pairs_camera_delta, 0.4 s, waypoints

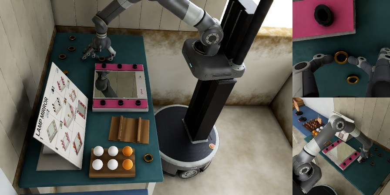R -287 -251 1655, -11 67 73, -99 -14 -2, 40, tips 0 -34 158, 30 118 163, 0 29 159, -30 121 160. Base. Camera 1923, 11 -67 -73

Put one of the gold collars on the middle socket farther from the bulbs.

position x=+0 y=+0 z=+0 rotation rx=+0.1 ry=-0.3 rz=-0.7 grip=-20 thumb thumb_x=+0 thumb_y=+3 thumb_z=-1 index index_x=+0 index_y=+6 index_z=-6 middle middle_x=+0 middle_y=-4 middle_z=+0 ring ring_x=+0 ring_y=+3 ring_z=-3 | base forward=+0 left=+0 turn_left=+0.0
